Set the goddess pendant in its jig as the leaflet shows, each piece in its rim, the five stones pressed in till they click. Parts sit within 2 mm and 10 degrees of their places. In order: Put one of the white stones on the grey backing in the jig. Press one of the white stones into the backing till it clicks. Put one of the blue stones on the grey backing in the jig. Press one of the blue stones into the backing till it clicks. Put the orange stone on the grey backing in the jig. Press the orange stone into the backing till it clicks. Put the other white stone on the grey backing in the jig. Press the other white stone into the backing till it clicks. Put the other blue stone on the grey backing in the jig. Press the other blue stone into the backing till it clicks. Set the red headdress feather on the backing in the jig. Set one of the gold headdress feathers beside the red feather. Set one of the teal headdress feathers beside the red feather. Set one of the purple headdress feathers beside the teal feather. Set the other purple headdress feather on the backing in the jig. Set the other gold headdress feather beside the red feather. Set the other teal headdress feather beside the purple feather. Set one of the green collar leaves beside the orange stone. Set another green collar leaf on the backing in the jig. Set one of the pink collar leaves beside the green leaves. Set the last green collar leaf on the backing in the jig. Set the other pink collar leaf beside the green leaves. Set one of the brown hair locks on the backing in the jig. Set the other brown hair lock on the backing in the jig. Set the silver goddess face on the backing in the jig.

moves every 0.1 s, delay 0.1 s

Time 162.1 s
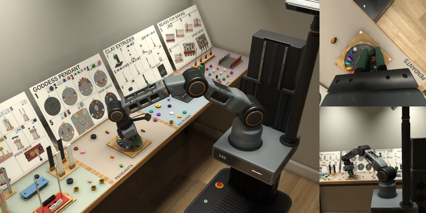C534 R474764571541591511527500404017e533695581

R500500500
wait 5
R501503500
R501505499500500501500
R501505499
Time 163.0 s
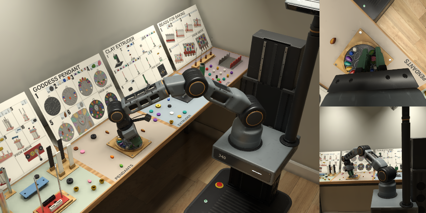C534 R474765571541591511526500403017e533695581

R500504500
R500503500
R500502500500500500503
R500501500
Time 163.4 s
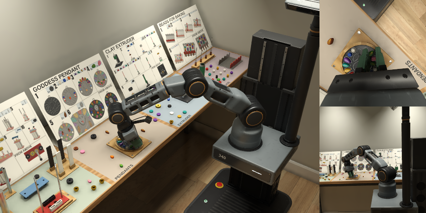C534 R474767570540591511526500403017e533695581

hold
hold
hold
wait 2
R500495500
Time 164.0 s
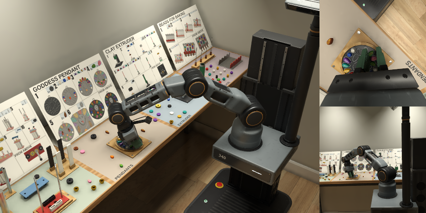C534 R474767570540591511526500403020e533695581

R500489500499500500500
R500484499499501500500
R499482497500503500508
R496487490500509500500
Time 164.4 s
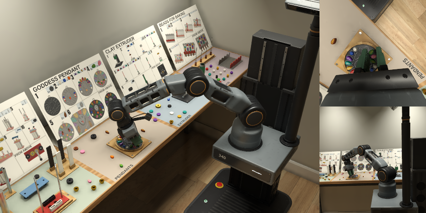C534 R474761570540591509524499403020e534693582

R493493481500517500500
R489498471500526500500
R486500464500533500500
R483501461500537500500
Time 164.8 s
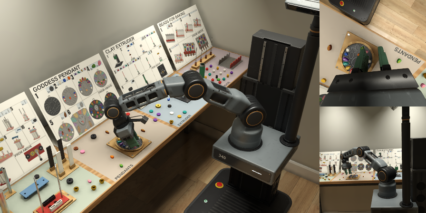C534 R470759558541591495489499401028e530699580

R482501460499538499500
R483503462499535500500
R485506468500530500500
R489511477500522500500
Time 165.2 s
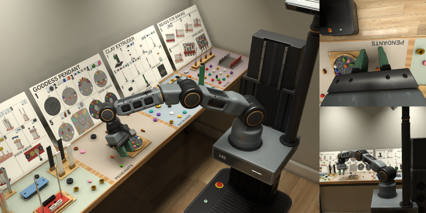C534 R463760543534591475442500419028e527706577

R493515486499514500500
R497513494499507501500
R498509498
R499505500
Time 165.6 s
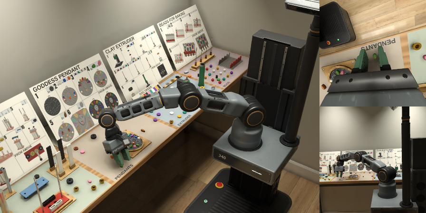C534 R461765539530591470432499427028e527708576

R500504500
hold
hold
hold
R500505500500498499492
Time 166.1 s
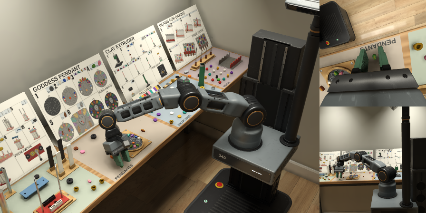C534 R461766539530591470432499427028e527708576

R500509500501496499500
R500510500
R501507500
R500505500
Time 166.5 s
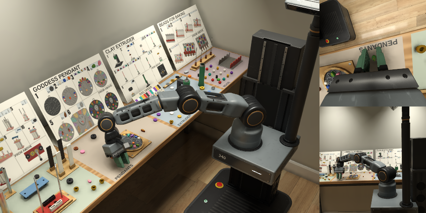C534 R461769539532591472434500425020e526711575

R500503500
hold
hold
hold
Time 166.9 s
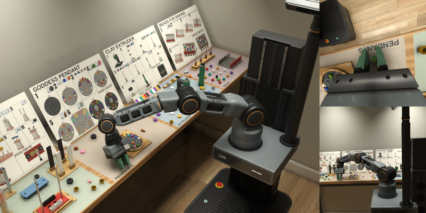C534 R461770539532591472434500425020e526711575

R500500500500500500490
hold
hold
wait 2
R500500500500500500497
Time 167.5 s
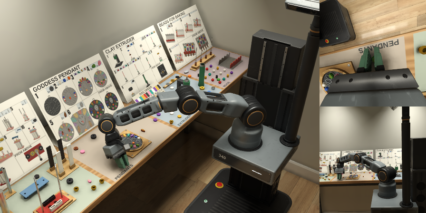C534 R461770539532591472434500425011e526711575

hold
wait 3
R500495500
R500489500
R501480503499504501500
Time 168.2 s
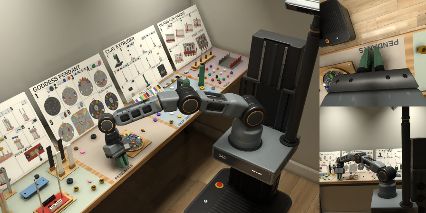C534 R461768539532591472434500425011e526711575

R502475506499509501500
R503477512500517500500
R504485516500525499500
R506492521500533500500
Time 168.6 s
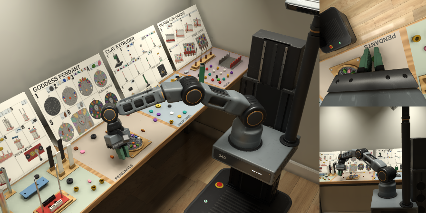C534 R462760544524590465418499443011e531698580

R507497525500537500500
R507499527500538500500
R506500528500538500500
R506500529500538500500
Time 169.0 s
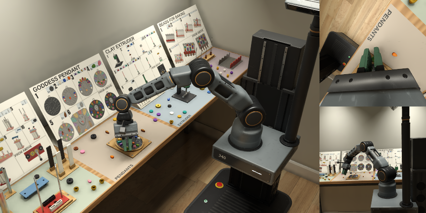C534 R465759555501590457400499496011e542683587

R506500529500538500500
R507500530501538500500
R507500530501538500500
R506501528500534500500
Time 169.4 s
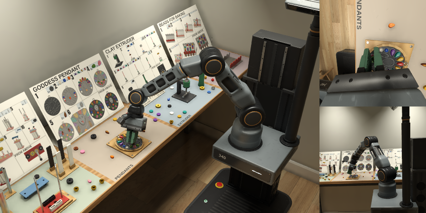C534 R467759568478590463414500550011e552674591

R505503525500529500500
R504507517500521499500
R503511511500513499500
R501511505501506500500
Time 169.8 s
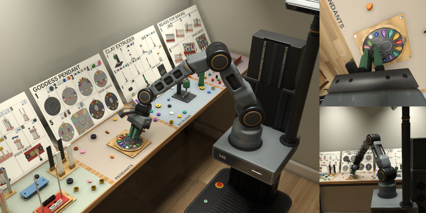C534 R469762576468590471435501576011e556671593

R500509502
hold
R500501500
hold
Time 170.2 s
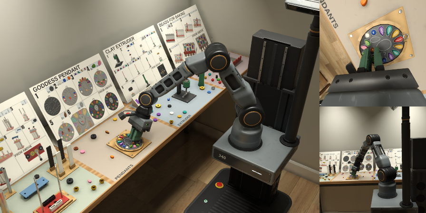C534 R469764576467590473436500577011e555672593

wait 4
R500503500
R501507499499500500500
R501507499
R501506500
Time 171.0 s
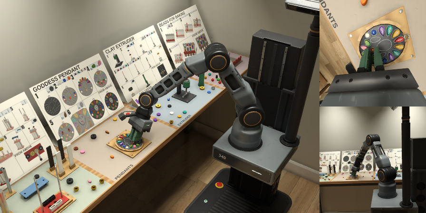C534 R469766576467590472436501577011e555672593

R500504500
R500503500500500500503
hold
hold
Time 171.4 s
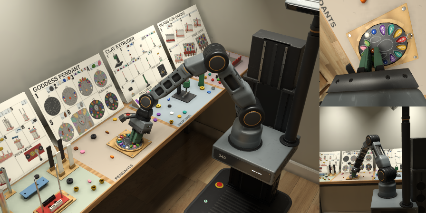C534 R469767576467590472436501577011e554672593

hold
hold
hold
hold
R500495500
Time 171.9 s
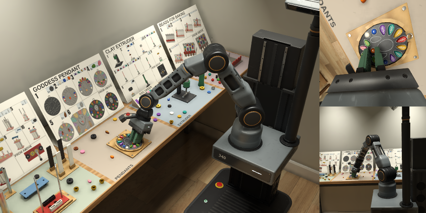C534 R470768576467590472436501577014e554672593

R500489500
R499480499
R497475496500499500521
R491476489500498501500
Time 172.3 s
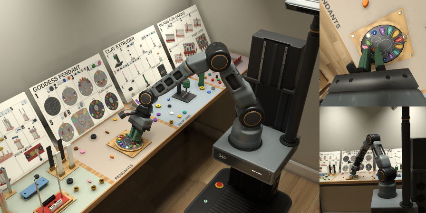C534 R469760576467590472435501576014e557670593

R485483480499497501500
R477491469498495502500
R471497461497493503500
R471500460497493503500
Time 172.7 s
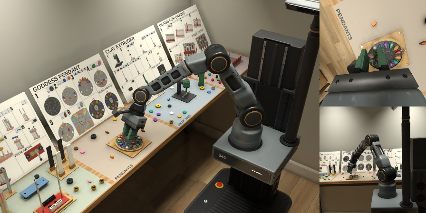C534 R460755563467588467430500572033e552674589

R474500465497494503500
R481499475498496502500
R488500484498497501500
R495500493499499501500
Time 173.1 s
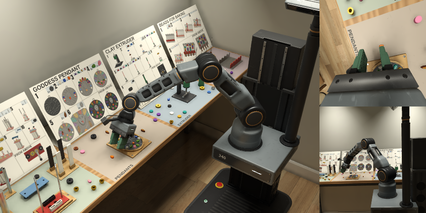C534 R452755552467587462425501567035e545680585

R499500498
hold
hold
B501500500
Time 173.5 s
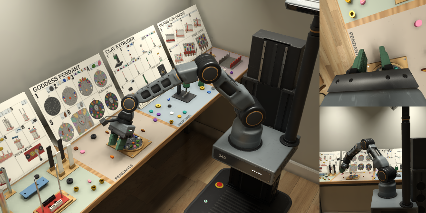C534 R452755551467586462425501567035e545680585

B510500500
B523500500
B532500500
B530500501
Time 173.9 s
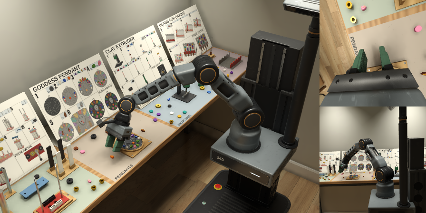C534 R446755545467586462426501567035e540680578

B517500501
hold
hold
hold
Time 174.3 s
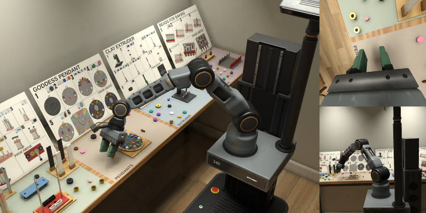C534 R444755541467586462425500567035e538680575

hold
hold
R496500494500499500500
R490500486499498501500
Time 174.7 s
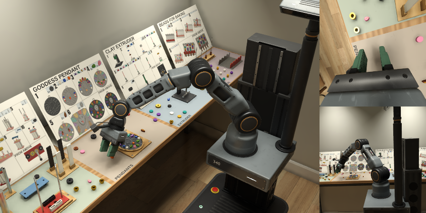C534 R443755540467586462425501566035e537680574

R480501474498496502500
R472503464497494502500
R468509458497493503500
R470514459497493503500
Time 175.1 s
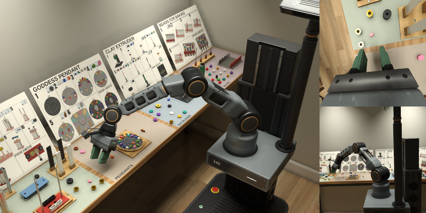C534 R433756526468584456420501560035e528692569

R477518468497494502500
R486519480498496502500
R494514491
R498509497
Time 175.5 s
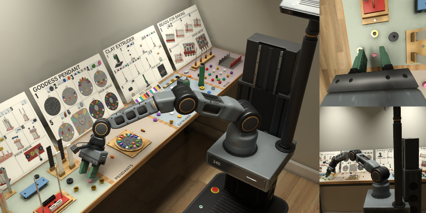C534 R426764516469582452416500555035e521705564

R499505500499500500500
R500504500
hold
R500500501
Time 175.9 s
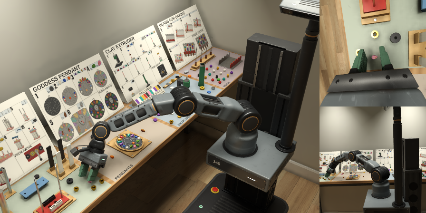C534 R426765516469582452416501555035e521706564

hold
hold
hold
R499504500500500500492
R499508500
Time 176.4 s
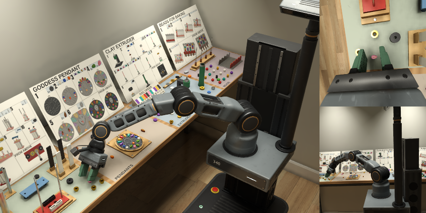C534 R426766517469582451416501555035e521706564

R499509500
R500506500
R500505500
hold
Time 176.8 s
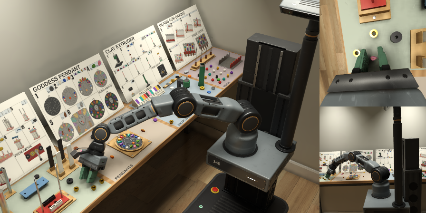C534 R426769517469582451416501555027e520707564

R500502500
R500500500500500500489
hold
hold
hold
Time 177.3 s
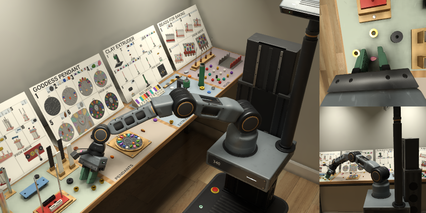C534 R426769516469582451416501555019e520708564

hold
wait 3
R500495500
R501489500
R504481501500497500500
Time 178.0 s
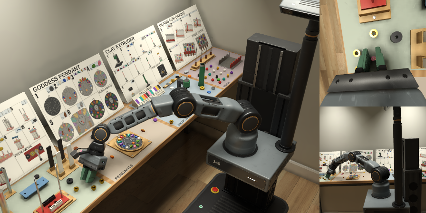C534 R426767517469582451416501555017e520706564

R507476502500492500500
R513478504500484500500
R520485506500476500500
R525493508500470500500
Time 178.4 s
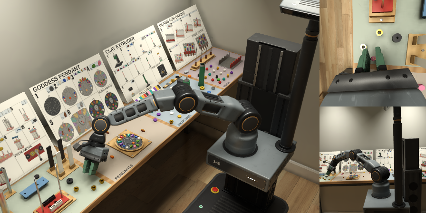C534 R431759518480582446406500535017e522702567

R527498510500466500500
R528500511500464500500
R528501513500463499500
R527501515500464499500
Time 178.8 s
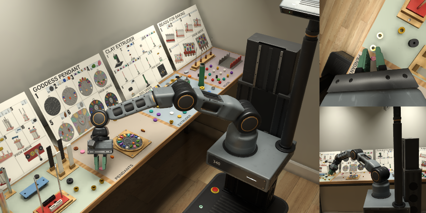C534 R443758523508582443401499484017e520704569

R526501516500464499500
R526500517500463500500
R525501518500463499500
R523501519500464499500
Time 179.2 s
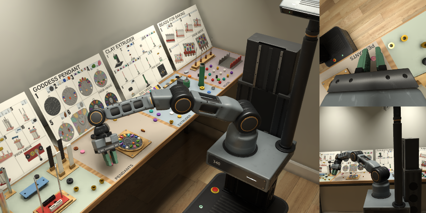C534 R454758531536582456423499436017e518708570

R522501519500464499500
R521500521500463500500
R520501522500463500500
R518501523501463499500
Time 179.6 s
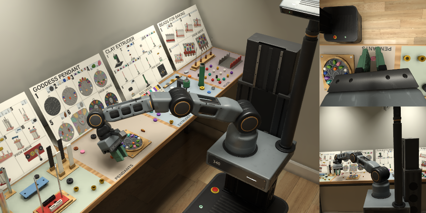C534 R462758540553582480466498406017e518709568

R517501523501463499500
R515500524501463500500
R514499525500464500500
R512500525500464500500
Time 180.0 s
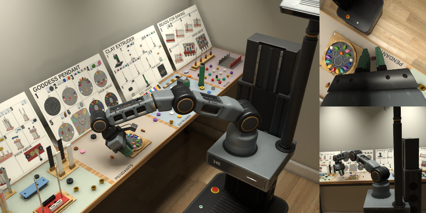C534 R469759550556582510519499402017e521703567

R511500526501463500500
R509500526501463500500
R508500525501464500500
R506500526501463500500
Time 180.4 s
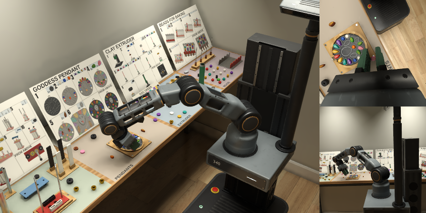C534 R473759561543582537566500425017e529692566

R505500526500463500500
R504500526500463500500
R504500526500464501500
R503500523500467501500
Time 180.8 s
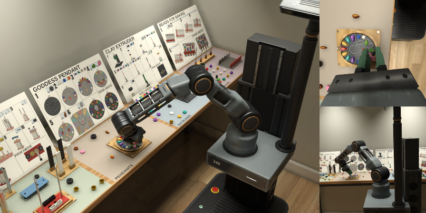C534 R475759572517583554595500469017e539680568

R501502520501472500500
R500507514501480500500
R500511509500488500500
R500511504500495500500
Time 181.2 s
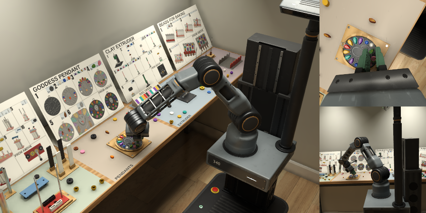C534 R475762579499582557600500500017e544676571

R500508501
hold
R500501500
hold
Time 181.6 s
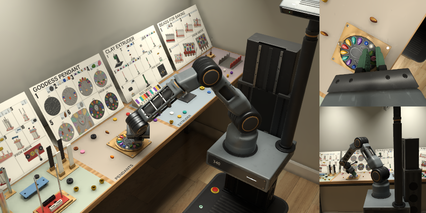C534 R475764579499582557600500501017e543676571

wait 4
R499502500
R499504499
R499505500
R499504500
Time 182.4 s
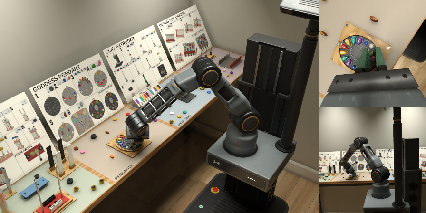C534 R475765579499582557600500501017e542677570

R500503500
R500502500500499501503
R500501500
R500500500500500500500
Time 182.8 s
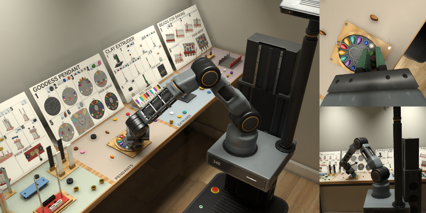C534 R475766579498582557600501502017e542677570

hold
hold
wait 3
R500496500
R500490500
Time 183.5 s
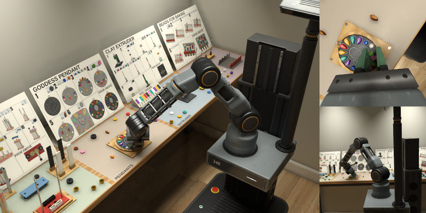C534 R475766579498582557600501502020e542677570

R499484501500499500500
R495482503500497500506
R486487508500492500500
R475494514500486500500
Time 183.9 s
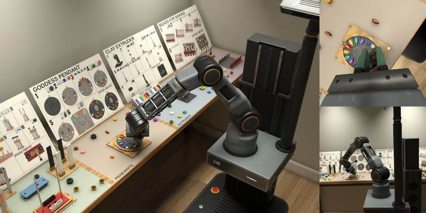C534 R473759580496582557600501506020e544675572

R462499522500478500500
R451499528500471500500
R446500531500468500500
R444501531500467500500
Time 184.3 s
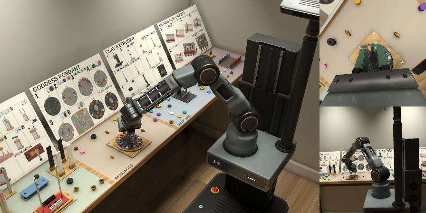C534 R455759590477582552592501539026e539678577

R449503529500469501500
R457505524500474501500
R469510517500481501500
R481514510500488501500
